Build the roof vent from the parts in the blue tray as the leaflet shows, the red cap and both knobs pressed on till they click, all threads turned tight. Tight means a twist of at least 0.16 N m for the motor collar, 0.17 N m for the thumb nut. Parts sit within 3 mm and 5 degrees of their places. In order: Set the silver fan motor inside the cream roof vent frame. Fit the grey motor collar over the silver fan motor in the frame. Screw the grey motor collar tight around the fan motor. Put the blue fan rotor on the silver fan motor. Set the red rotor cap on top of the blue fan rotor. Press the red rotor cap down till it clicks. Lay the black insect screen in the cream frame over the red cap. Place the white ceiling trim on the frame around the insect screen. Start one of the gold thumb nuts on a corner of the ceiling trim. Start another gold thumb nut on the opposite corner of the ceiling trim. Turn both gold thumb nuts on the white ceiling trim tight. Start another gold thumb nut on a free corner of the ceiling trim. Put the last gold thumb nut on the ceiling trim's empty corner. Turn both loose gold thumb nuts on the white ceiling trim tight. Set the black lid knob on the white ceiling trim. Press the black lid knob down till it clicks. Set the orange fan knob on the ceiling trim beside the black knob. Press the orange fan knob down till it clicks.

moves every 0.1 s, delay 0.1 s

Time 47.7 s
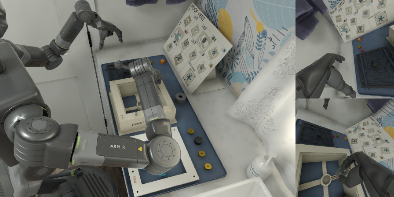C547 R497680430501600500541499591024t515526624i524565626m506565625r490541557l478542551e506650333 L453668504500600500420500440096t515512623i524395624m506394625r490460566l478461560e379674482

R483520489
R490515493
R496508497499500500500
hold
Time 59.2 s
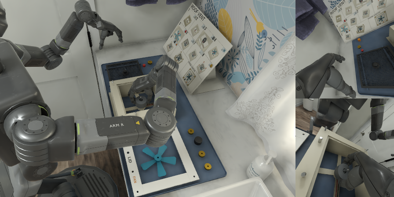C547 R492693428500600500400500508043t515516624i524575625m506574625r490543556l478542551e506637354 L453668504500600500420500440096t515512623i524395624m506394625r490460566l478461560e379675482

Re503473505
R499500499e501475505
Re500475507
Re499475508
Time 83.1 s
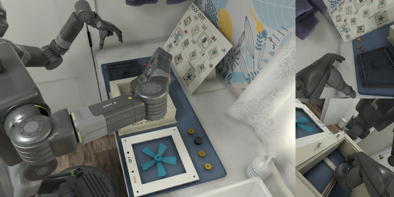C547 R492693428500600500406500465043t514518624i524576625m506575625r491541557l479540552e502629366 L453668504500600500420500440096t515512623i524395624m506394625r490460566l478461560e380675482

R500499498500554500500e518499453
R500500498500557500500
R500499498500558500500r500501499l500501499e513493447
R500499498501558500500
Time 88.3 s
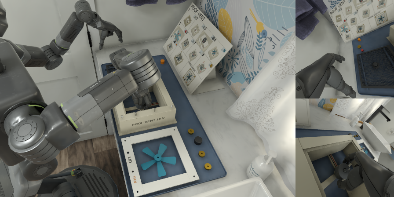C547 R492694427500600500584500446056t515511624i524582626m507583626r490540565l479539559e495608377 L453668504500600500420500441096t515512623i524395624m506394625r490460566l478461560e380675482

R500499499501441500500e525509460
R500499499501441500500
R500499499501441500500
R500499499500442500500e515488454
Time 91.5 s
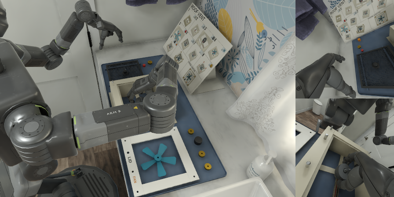C547 R492694427499600501403499475056t515511624i524582626m507583626r490540566l479539560e504629364 L454668504500600500420500440096t515512623i524395624m506394625r490460566l478461560e379674482

R500499499499452499500e480496539
R500499499499466499500
R501499499500482498500
hold
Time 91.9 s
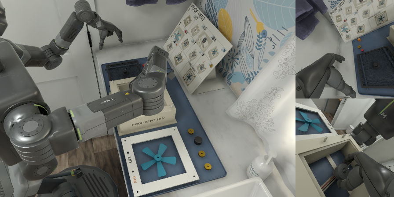C547 R492694428499600500427499432056t515511624i524582626m507583626r490540566l479539560e498628374 L453668504500600500420500440096t515512623i524395624m506394625r490460566l478461560e379674482

R501499498500499499500
hold
Rt500503500i500498500m500497500
Rt500505500i500495500m500494500
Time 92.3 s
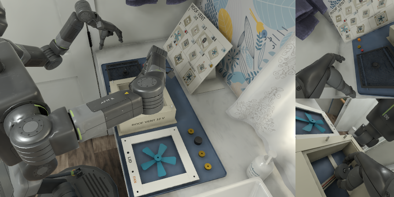C547 R492694427500600500427500431055t515512624i524582626m507582626r490540566l479539560e498628375 L453668504500600500420500441096t515512623i524395624m506394625r490460566l478461560e379674482

Rt500505500i500495500
Rt500504500i500495500m500494499
Rt500499500i500495500m500494500
Rt500503500i500498500m500498500
Rt501511499i499496499m499496499r500500498l500501498
Rt501518497i499493498m499493497r500500497l501500497
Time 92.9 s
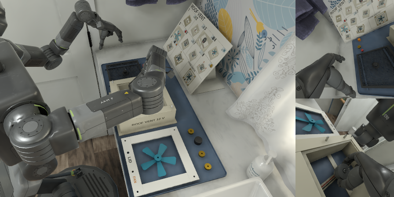C547 R492694427500600500427500431046t515515624i524576626m507576626r490540566l479539560e498628375 L453668504500600500420500440096t515512623i524395624m506394625r490460566l478461560e379674482

Rt501519496i499491498m500491497r500500497l501501497
Rt502519496i499489498m500490497r500500497l501501497
Rr500500497
Rr500500497l500500498
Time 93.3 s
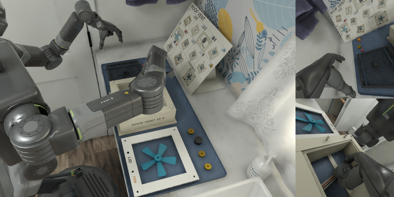C547 R492694428500600500427500431044t515517624i524576625m506576625r490540562l479540555e498628375 L453668504500600500420500440096t515512623i524395624m506394625r490460566l478461560e379674482

Rr500500497l500500498
hold
R500499498500502500500r500501497l500501498
R500499498500513500500
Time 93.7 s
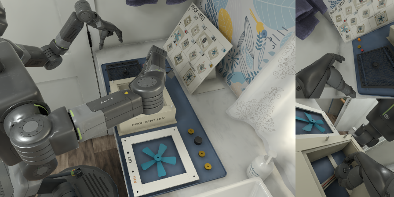C547 R492694428500600500427500431044t515517624i524576625m506576625r490540559l479540553e498628375 L453668504500600500420500440096t515512623i524395624m506394625r490460566l478461560e379674482

R500499498500528500500
R500499498500542500500r499501499l500501499e515502470
R500499498500551500500
R500500498501556500500e520499451
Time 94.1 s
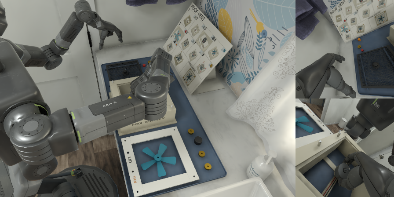C547 R492694428500600500405500468044t515517624i524576625m506576625r490542556l478542551e503629364 L453668504500600500420500440096t515512623i524395624m506394625r490460566l478461560e379674482

R499500498501558500500
R499500498501558500500e514493447
R500500498500557501500
R500500498501552501500e506482460
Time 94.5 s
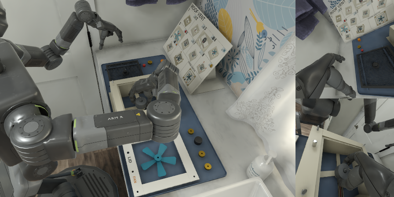C547 R492694427501600500412501547044t514517624i524576625m506576625r490542556l478542551e509626343 L453668504500600500420500441096t515512623i524395624m506394625r490460566l478461560e379674482

R499500498501548500500
R499500498500542499500
R499500499500532500500e498469495
R499500499501524500500
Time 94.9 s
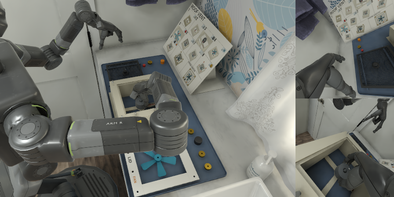C547 R492694427500600499457501590044t514517624i524576625m506576625r490542556l478542551e510615335 L453668504500600500420500440096t515512623i524395624m506394625r490460566l478461560e379674482

R499500498500520500500e494465511
R499500498500520500500e492463515
R499500498500519500500e494476511
R498500498499521500500e500499499
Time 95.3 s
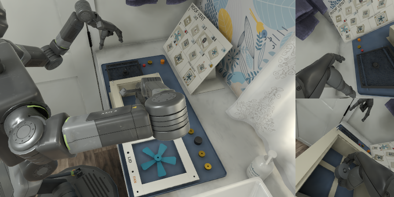C547 R492694427500600500485500599044t515517624i524576625m506576625r490542556l478542551e507602339 L454668504500600500420500440096t515512623i524395624m506394625r490460566l478461560e380674482

R498501498499526500500e506525489
R498500498500530500500e509542483
R499500498501531500500e507541489 Le499498500
R499500499500538500500
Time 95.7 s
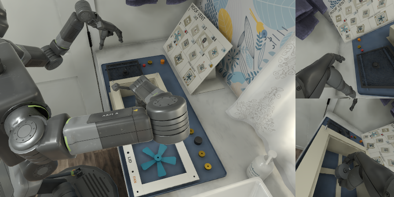C547 R492694427500600500521500598044t514517624i524576625m506576625r490542556l478542551e510614335 L454668504500600500420500441096t515512623i524395624m506394625r490460566l478461560e379674482

R499500499500549500500
R499500500500556500500e497517537
R500501500500558500500
R499501500499558500500e489512552
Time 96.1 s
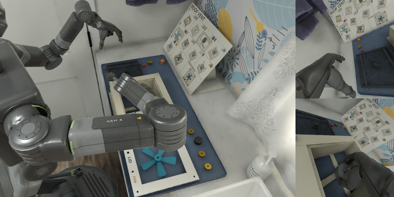C547 R492694427499600501577500563044t514517624i524575625m506575625r490542556l478542551e509622347 L453668503500600500420500440096t515512623i524395624m506394625r490460566l478461560e379675482

R499500499499558500500e485509553
R499500499499552499500t504520497i499491499m500491498r500501499
R499500499498545500500e487510534
R499500499499534500500e489501526
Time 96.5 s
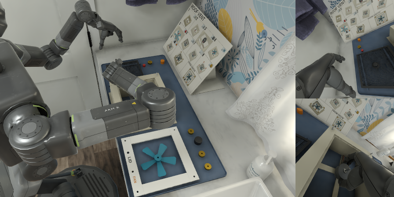C547 R492695427500600501600500493044t512517624i524575625m506575625r490542556l478542551e504626364 L453668504500600500420500440096t515512623i524395624m506394625r490460566l478461560e379674482

R499500498499525500500t508520497
R499500498499515500500e494500512
R499501497499507501500
hold
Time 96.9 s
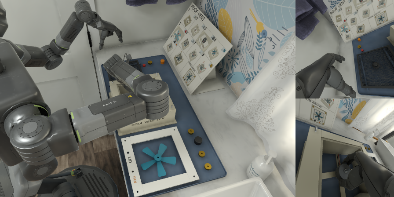C547 R492694428501600500593500464043t512517624i524574625m507576625r490543556l478542551e501625369 L453668504500600500420500440096t515512623i524395624m506394625r490460566l478461560e379674482

hold
R499500498500506501500t509519496m499489497
R499500498500510501500
R499500498499508500500
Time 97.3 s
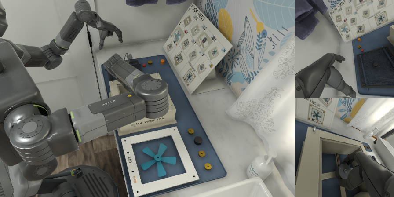C547 R492694428500600501592500460043t514518624i524574625m507576625r490543556l478542551e501626370 L453668504500600500420500440096t515512623i524395624m506394625r490460566l478461560e379674482

R499500497499504500500
hold
hold
hold
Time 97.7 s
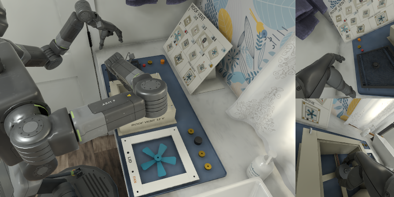C547 R492695428500600500590500456043t514518624i524574625m507576625r490543556l478542551e501626370 L453668504500600500420500440096t515512623i524395624m506394625r490460566l478461560e379674482

R499500498500506501500
R499500498500510501500
R499500498500508500500
R499500498500504500500
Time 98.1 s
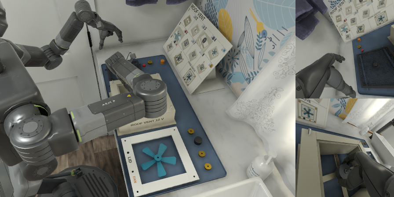C547 R492695428500600500586500449043t514518624i524574625m507577625r490543556l478542551e500627371 L453668504500600500420500440096t515512623i524395624m506394625r490460566l478461560e379674482

Rt509519496i498492498
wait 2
Rt505510499i499496500m499494499
Rt499500500i500500501m500499500
Rt500499500i500501500m500501500
Rt500499500i500501500m500501500
Rt500498500i500502500m500502500
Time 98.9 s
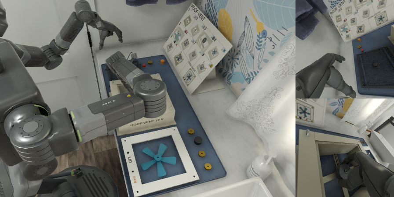C547 R492695427500600500585500448047t514516624i525576625m507579626r490543556l478542551e500628371 L453668504500600500420500441096t515512623i524395624m506394625r490460566l478461560e379674482

Rt500498500i500502500m500503500
Rt501493500i499509500m500507500r500500503l501498502
Rt501494500m499505500r500499503l500499503
Rt501496500i499505500m499502500r500498507l501498506
Rr500499504
